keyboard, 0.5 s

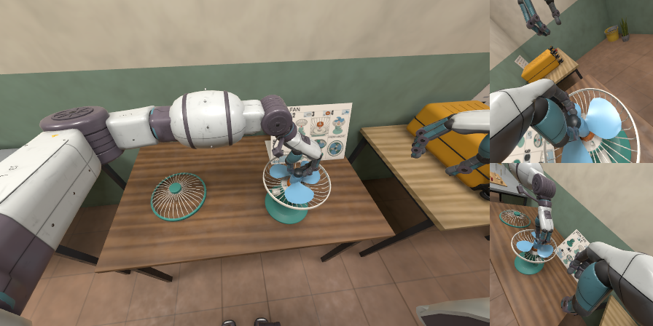R 487 338 291, -1 100 0, -55 0 83, 54, tips 21 21 153, 34 95 155, 9 95 154. L 192 501 381, 0 100 2, -100 0 -4, 22, tips 21 -35 153, 34 -79 154, 9 -77 154. Camera 759, 0 77 64, 100 0 0

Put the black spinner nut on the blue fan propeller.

L> d2 f1 s1 e43 x15
